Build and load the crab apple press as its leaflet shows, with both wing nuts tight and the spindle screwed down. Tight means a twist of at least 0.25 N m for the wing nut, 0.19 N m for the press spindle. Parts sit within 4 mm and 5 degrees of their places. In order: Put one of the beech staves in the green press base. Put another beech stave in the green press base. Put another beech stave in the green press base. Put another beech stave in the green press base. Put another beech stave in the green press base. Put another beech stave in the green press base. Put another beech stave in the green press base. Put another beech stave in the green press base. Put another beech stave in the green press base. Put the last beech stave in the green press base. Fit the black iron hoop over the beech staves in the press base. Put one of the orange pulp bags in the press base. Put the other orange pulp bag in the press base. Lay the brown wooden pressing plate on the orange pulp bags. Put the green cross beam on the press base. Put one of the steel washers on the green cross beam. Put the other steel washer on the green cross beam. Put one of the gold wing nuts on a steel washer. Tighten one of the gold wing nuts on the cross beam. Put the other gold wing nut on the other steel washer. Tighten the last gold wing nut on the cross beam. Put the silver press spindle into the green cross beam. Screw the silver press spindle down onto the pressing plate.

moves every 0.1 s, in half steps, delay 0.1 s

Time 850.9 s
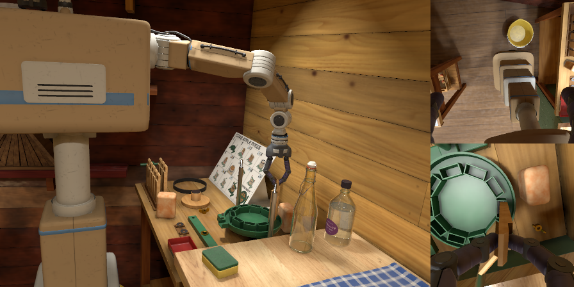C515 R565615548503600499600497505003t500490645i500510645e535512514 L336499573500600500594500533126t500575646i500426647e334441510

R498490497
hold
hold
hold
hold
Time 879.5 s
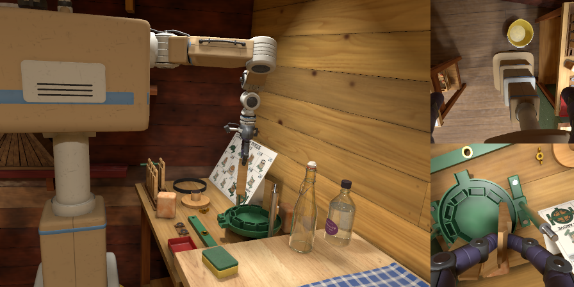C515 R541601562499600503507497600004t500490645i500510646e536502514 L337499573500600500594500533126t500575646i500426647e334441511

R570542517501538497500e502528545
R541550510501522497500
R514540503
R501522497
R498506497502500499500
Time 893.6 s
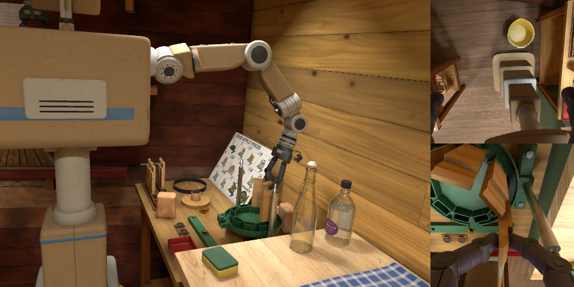C515 R556613531469594485537497407003t500491645i500511646e533503537 L337509573500600500594500533126t500575646i500426647e333451509

hold
hold
R498498497
R494500495
R493500493
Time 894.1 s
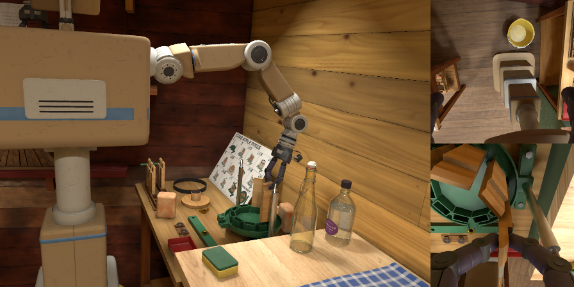C515 R556613531469594485537497407003t500491645i500511646e533503537 L337509573500600500594500533126t500575646i500426647e334451509

R494500495
R495502493
R497506495
R498508497
R497508499499498503500
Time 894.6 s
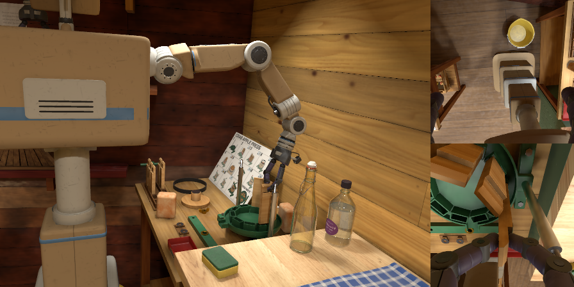C515 R555615530469594485537497407003t500491645i500511646e533505537 L337509573500600500594500533126t500575646i500426647e334451509

R497508499
R500512500
R500518500
R499498498
R497496499502500499500
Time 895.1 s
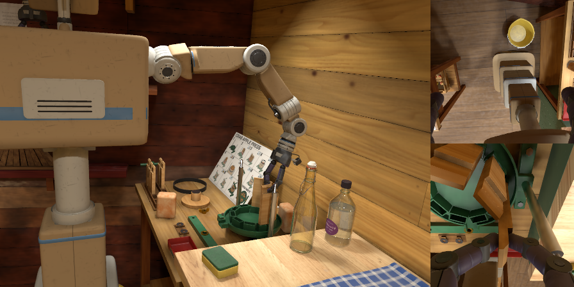C515 R555615530468593484537497407003t500491645i500510646e533506537 L336509573500600500594500533126t500575646i500426647e334451510

hold
hold
hold
hold
R496492498
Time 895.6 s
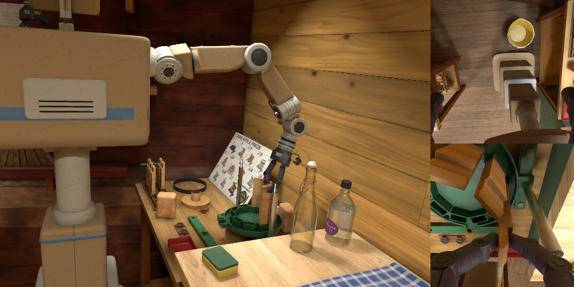C515 R555615530468594484537497407003t500491645i500511646e533505537 L336509573500600500594500533126t500575646i500426647e334451509

R498488497
hold
R498492497
hold
hold
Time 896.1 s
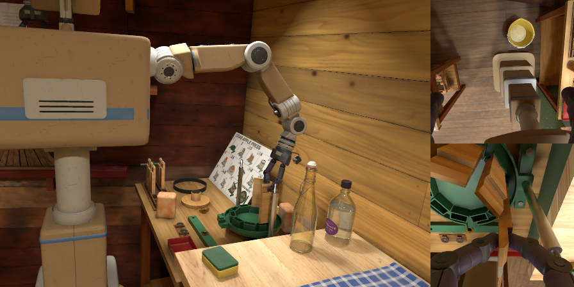C515 R555614530469594484537497407003t500491645i500511646e533504537 L337509573500600500594500533126t500575646i500426647e334451509

hold
hold
R496500498
R495504496500502500500
R497506495
R499508498
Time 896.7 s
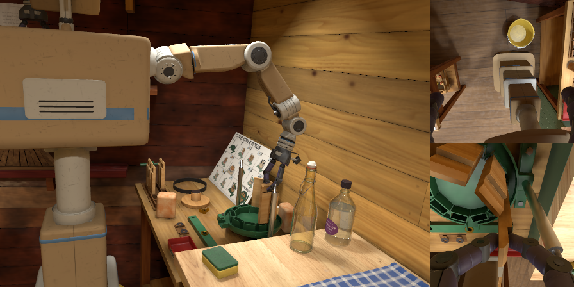C515 R555615530468594485536497407003t500491645i500511646e533505537 L337509573500600500594500533126t500575646i500426647e334451509

R500508500
R500508500498500501500
R499508498
R500508500
R500508500500500500500
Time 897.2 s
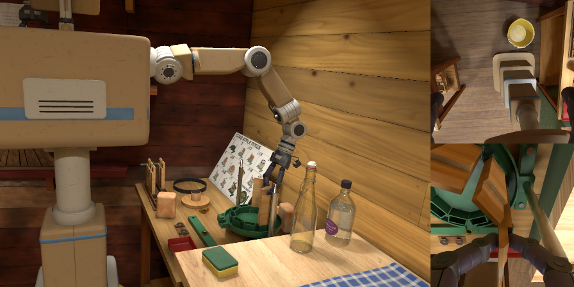C515 R555618530468593484536496407003t500491645i500511646e533509537 L337509573500600500594500533126t500575646i500426647e334451509

R499508496
R498506497500500500500
R499508498t500520489i500469482
R499508498
R499506498500500500500
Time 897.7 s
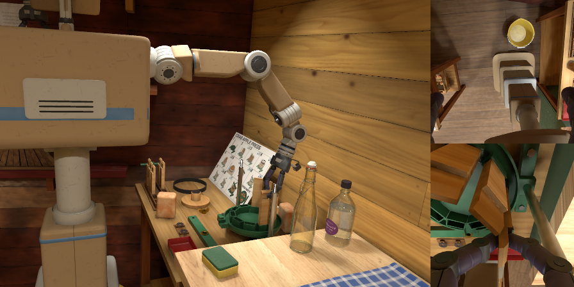C515 R555621530467593483536496407003t500490645i500511646e533513538 L337509573500600500594500533126t500575646i500426647e334451509

R497504499
hold
R496498498
hold
R499496498
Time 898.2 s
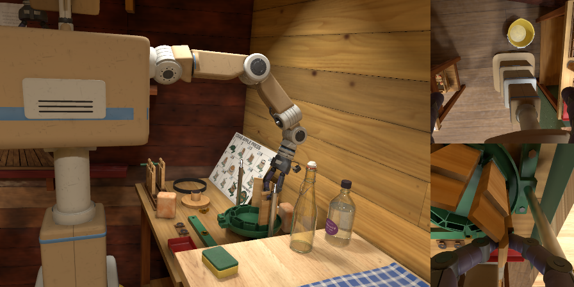C515 R555622531467593483536496407003t500491645i500511646e533514538 L336509573500600500594500533126t500575646i500426647e334451509

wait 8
Rt500512495i500480491
R496498498t500502499i500496499
Rt500498500i500502500
Rt500497500i500504500
Rt500492500i500508500
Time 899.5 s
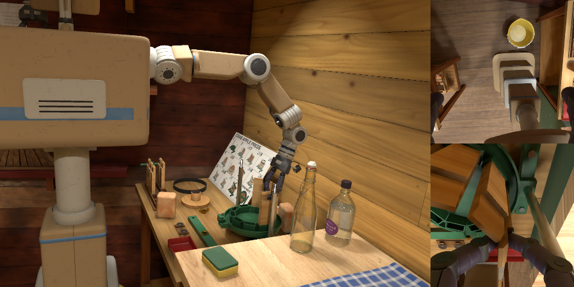C515 R556622531467593483536496407007t500488646i500512646e533514538 L337509573500600500594500533126t500575646i500426647e334451509

R496498498t500491500i500509500
Rt500494500i500505500
hold
hold
hold
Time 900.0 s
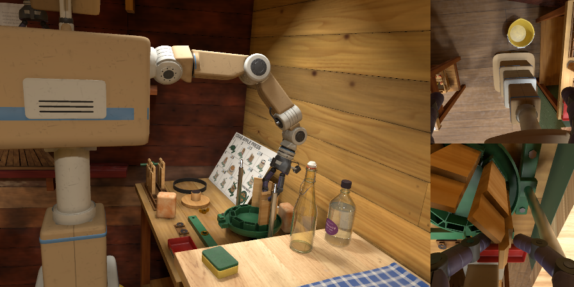C515 R555623531467593483536496407024t500480646i500520646e533514538 L337509573500600500594500533126t500575646i500426647e334451509

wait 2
R498488497
R498470497
R490450502500504500500
R471432515500510500500
R450440533501516502500
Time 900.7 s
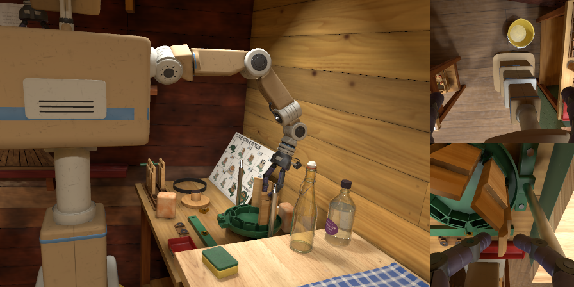C515 R554616531467593484534496406024t500480646i500520646e533503537 L337509573500600500594500533126t500575646i500426647e334451509

R424468552501526502500
R405496563501534502500
R399508568501536502500
R400508567501536502500
R399506568500538500500
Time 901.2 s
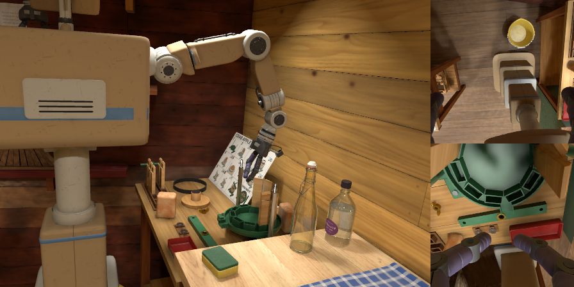C515 R532611547464593494508497400024t500480646i500520646e531493536 L337509573500600500594500533126t500575646i500426647e334451509

R399506568502538499500
R399508568503536501500
R400508570503536501500
R403508570502536499500
R406508572502536499500
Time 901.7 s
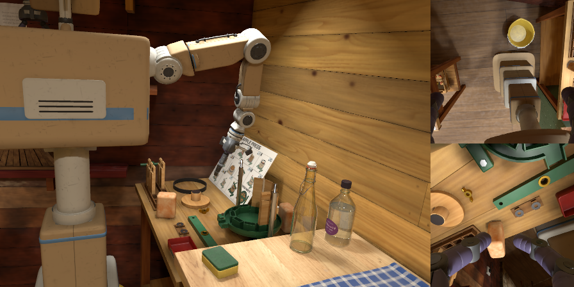C515 R505614567465593507474498403024t500480646i500520646e532498537 L337509573500600500594500533126t500575646i500426647e334451509

R405508578500538500500
R409506580500538500500
R413506585502538499500
R417508587502536499500
R419508590502536499500
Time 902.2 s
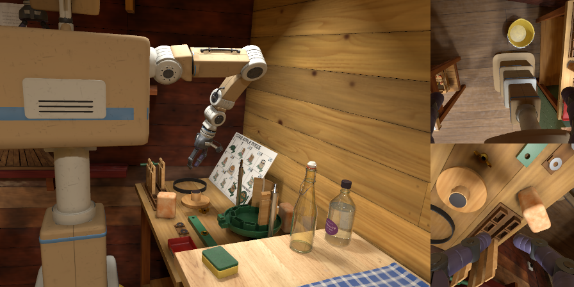C515 R481617590470593519443498418024t500480646i500520646e530516548 L337509573500600500594500533126t500575646i500426647e334451509

R423506592501538497500
R424506594501538497500
R427508595501536497500e429570576
R427508595501536497500
R429508593501536497500
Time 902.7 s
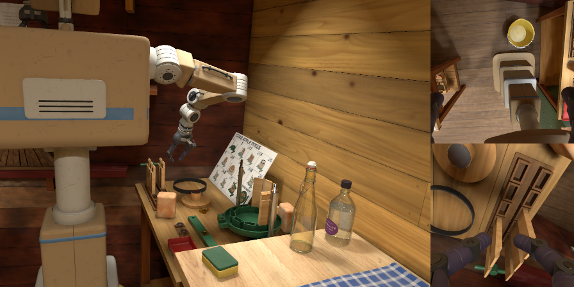C515 R461620616479594527418498442024t500480646i500520646e513537567 L337509573500600500594500533126t500575646i500426647e334450509

R434510587501534497500
R445514572501528497500
R466526543503518498500
R485528517503510498500
R498518504
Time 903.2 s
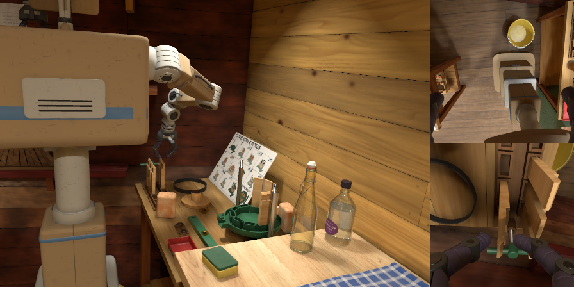C515 R447625635487594531407499464024t500480646i500520646e495545578 L336509573500600500594500533126t500575646i500426647e334450509

hold
hold
R499498496
hold
hold
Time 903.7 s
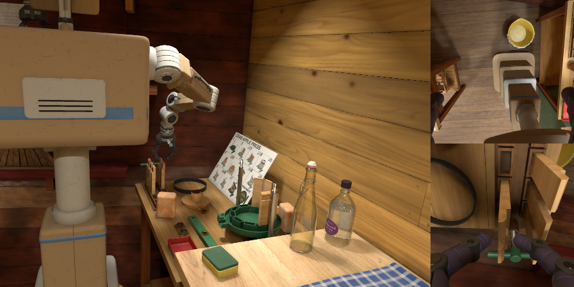C515 R447627636488594532407500464024t500480646i500520646e494545578 L337509573500600500594500533126t500575646i500426647e334450509

hold
hold
R502496496
hold
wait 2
R498512494
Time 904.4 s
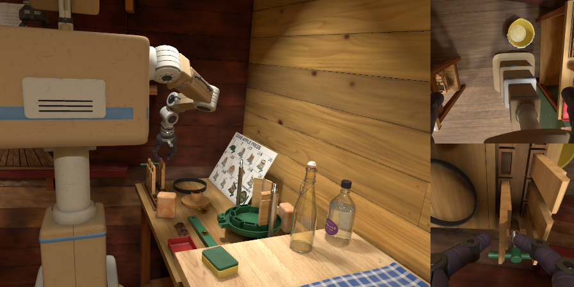C515 R448627636488594532407500464024t500480646i500520646e495545577 L337509573500600500594500533126t500575646i500426647e334450509

R498526494
R499532496
R498530497
R498516497
R499502496
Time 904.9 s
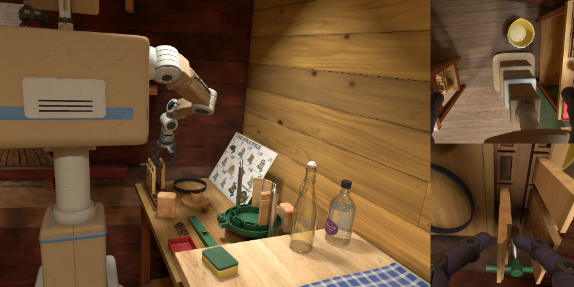C515 R448635635488594532407500464024t500480646i500520646e493549577 L337509573500600500594500533126t500575646i500426647e334450509

hold
hold
Rt500505500i500496500
hold
Rt500505500i500496500
Rt500505500i500496500
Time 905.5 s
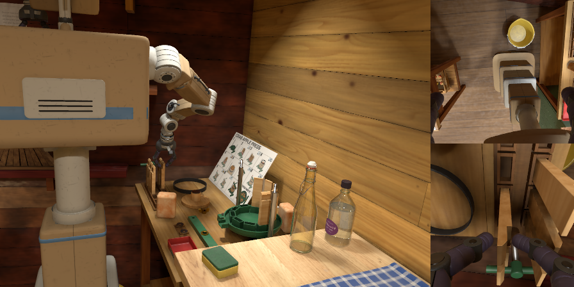C515 R448635635488594532407500464016t500484646i500517646e493549576 L337509573500600500594500533126t500575646i500426647e334450509

Rt500505500i500496500
Rt500505500i500496500
Rt500505500i500496500
Rt500503499i500495499
Rt500510495i500484493
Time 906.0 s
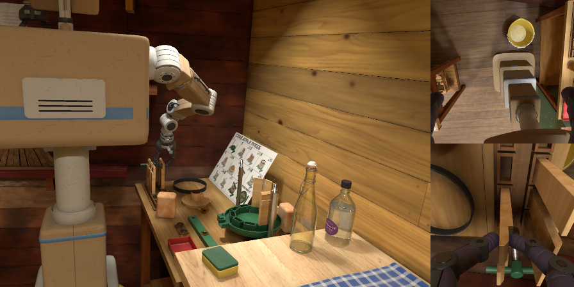C515 R448635635488594532407500464007t500490646i500513647e493549576 L337509573500600500594500533126t500575646i500426647e334450509

Rt500517490i500473485
Rt500520489i500470483
Ri500470483
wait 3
R501476497
R501452494
